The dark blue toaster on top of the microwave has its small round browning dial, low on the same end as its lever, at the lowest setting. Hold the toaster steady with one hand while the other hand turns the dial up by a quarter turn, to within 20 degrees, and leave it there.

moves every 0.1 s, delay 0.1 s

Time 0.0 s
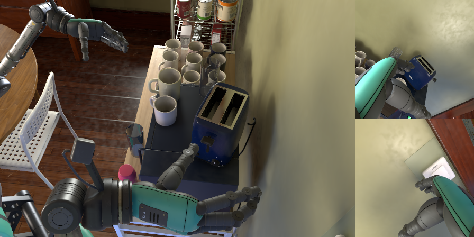C552 R516607307572521566569489428096t515488623i521606624m504606625r487607622l472604602e457670244 L450648423548530417414496449096t515512623i521394624m504394625r487393622l472396602e346692435

hold
Lt507496501i500497499m500499500
Lt537474501i501491496m500491499r500496499
Lt558443487i503475486m500478495r499487495l497496497
Lt550418467i505470479m500461483r497472485l494491493
Lt510413453i505473478m500465479r496470480l490484486
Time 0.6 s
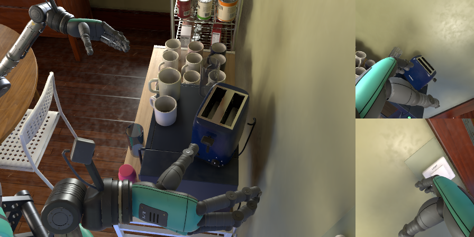C552 R516607307572521566569489428096t515488623i521606624m504606625r487607622l472604602e457670244 L450648423548530417414496449082t565475619i523378617m504377623r487384618l471395602e346692435

Lt485439464i503484485r496479484l491484485
Lt480469481m501491491r498490490l494489489
Lt490490494r499495495l497495494
Lt492496499l498497496
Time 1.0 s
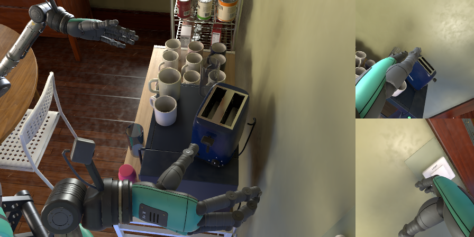C552 R516607307572521566569489428096t515488623i521606624m504606625r487607622l472604602e457670244 L450648423548530417414496449033t562400576i527358599m504347603r483357599l461379588e346692435

Rm500498500 Li500499498l499497496
Ri498500500m500481499r500489501l500498501 Lt496498500l499498497
Ri496500500m500456485r500458494l502476507 Lt499499499l500498497
Ri495500500m502445462r502437467l506446496 Li500500499l500499499
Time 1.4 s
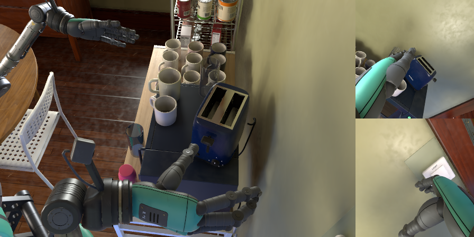C552 R516607307572521566569489428096t515488623i520606624m504594625r487599622l472602603e457670244 L450648423548530417414496449029t556397576i527358600m505346602r482355597l460378587e346692435

Rm502459456r503450448l507439468 Li500500499l500498498
Ri498500500m502483469r502477457l505462455 Ll499498497
Rl501489465 Li500499499
Rm500499494l500500486 Li500496495l500499498
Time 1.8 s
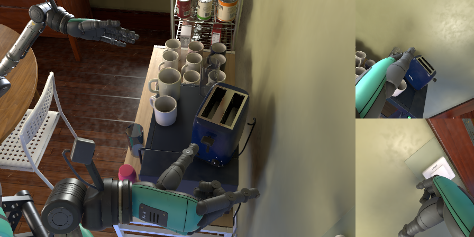C552 R516608307572521566569489428072t515488623i516605624m506544579r490540572l479538570e457670244 L450648423548530417414496449028t555396575i526361602m505346602r482355597l460377586e346692435

Ri500499500m500500496r500501495l500501494 Ll500498498
R504499501497500499500t500506501i500494501m500500497 L505501498503501500500
R511498504493499497500t500511501i500489501 L513502494507502500500
R516504508489498495500t500512501i500486501 L521503490511502500500l500499498
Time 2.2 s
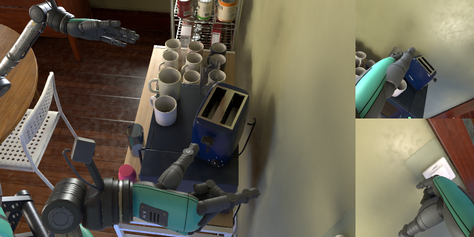C552 R517607307572522566569486429066t515491624i516601625m506544575r490540567l478539560e457669243 L452649423547533418414497450028t555396575i526360601m505346602r482355597l460377585e348691435

R517514513486498493500t500513500i500486500 L528505487514503501500
R512526519485498492500t500513500i500487500 L531506486516504501500i501497496
R505537523485497492500t500513500i500487500 L531506486517504500500l500499499
R499544524486498493500t500513500i500488500e488525499 L530507485517503500500
